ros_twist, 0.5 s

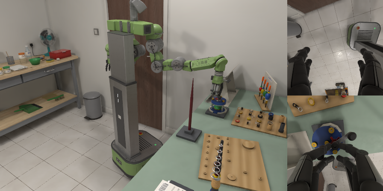R 288 -662 162, 0 0 -100, -98 -18 0, 16, tips 18 -16 147, 18 16 147, -18 10 145, -18 -10 145. L 37 471 124, 0 0 -100, 0 -100 0, 126, tips 18 74 147, 18 -74 147, -18 -74 147, -18 74 147. Base. Camera -1017 -1483 820, 55 73 -41, 79 -61 -3

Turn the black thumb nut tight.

right_twist: {linear: {x: 0.000, y: 0.001, z: 0.001}, angular: {x: 0.00, y: 0.00, z: 0.00}}
right_gripper: {position: 0.022}
right_thumb: {thumb_x: 0.000, thumb_y: -0.016, thumb_z: 0.004}
right_index: {index_x: -0.002, index_y: 0.016, index_z: 0.005}
right_middle: {middle_x: 0.000, middle_y: 0.006, middle_z: 0.000}
right_ring: {ring_x: 0.000, ring_y: -0.005, ring_z: 0.001}
left_twist: {linear: {x: 0.000, y: 0.000, z: 0.000}, angular: {x: 0.00, y: 0.00, z: 0.00}}
left_gripper: {position: 0.126}
left_thumb: {thumb_x: 0.000, thumb_y: 0.000, thumb_z: 0.000}
left_index: {index_x: 0.000, index_y: 0.000, index_z: 0.000}
left_middle: {middle_x: 0.000, middle_y: 0.000, middle_z: 0.000}
left_ring: {ring_x: 0.000, ring_y: 0.000, ring_z: 0.000}
cmd_vel: {linear: {x: 0.000, y: 0.000}, angular: {z: 0.000}}
